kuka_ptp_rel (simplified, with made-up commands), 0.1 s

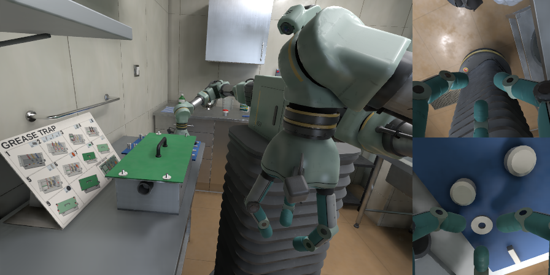R joints 75 84 -102 116 -126 79 -1, 332 -456 22, 0 0 -100, -97 -23 0, 38, tips 0 -27 133, 23 13 133, -23 14 132. L joints 109 87 -84 131 -125 138 -15, 287 408 275, 0 0 -100, 99 -17 0, 34, tips 0 25 147, 21 -13 146, -22 -13 147. Torso joints 434. Base. Camera 469 618 492, -24 -92 -32, -97 23 7

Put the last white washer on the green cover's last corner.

R: PTP_REL {A1 -0.25, A2 -0.09, A3 -0.11, A4 -0.09, A5 -0.06, A6 -0.39, A7 0.23}
R: GRIP(37.4)
L: GRIP(34.2)
